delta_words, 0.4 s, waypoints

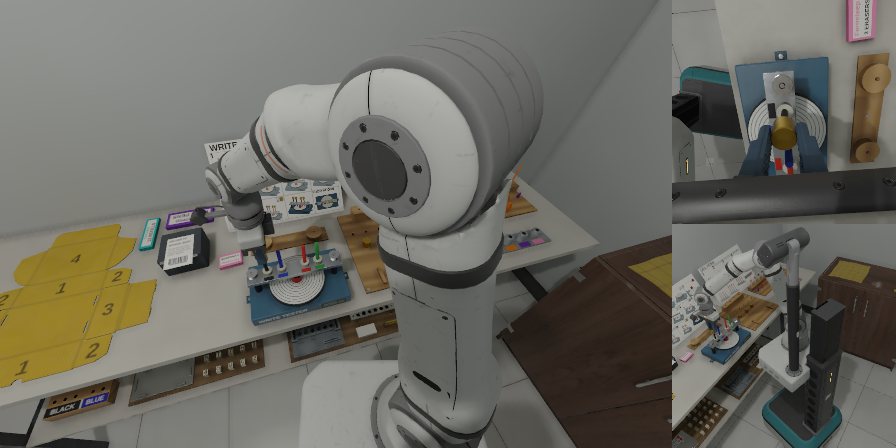R -177 499 362, 0 100 1, -27 -1 96, 25. Base. Camera 1544, 0 74 68, 100 0 0

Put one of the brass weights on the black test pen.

R right 0 tipaway 0 open 17 B500500500
